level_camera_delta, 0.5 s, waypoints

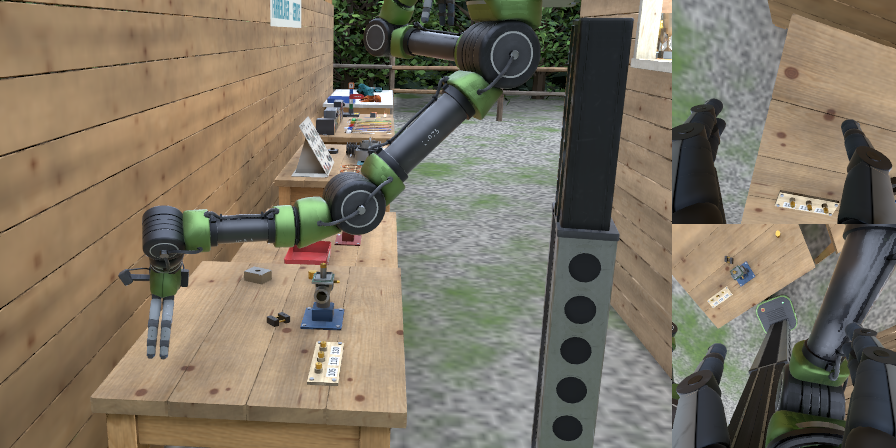R 247 -37 1783, -4 100 -1, 48 3 87, 126, tips 0 -75 146, 12 74 147, -12 74 147. L -328 564 1238, -10 100 -1, -10 0 99, 126, tips 0 75 146, 12 -74 147, -12 -74 147. Base. Camera 1544, 0 27 96, 100 -1 0

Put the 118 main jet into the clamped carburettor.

R501500499500500500500 L597504547497470494461t500477500i500523500m500523500 B500500500
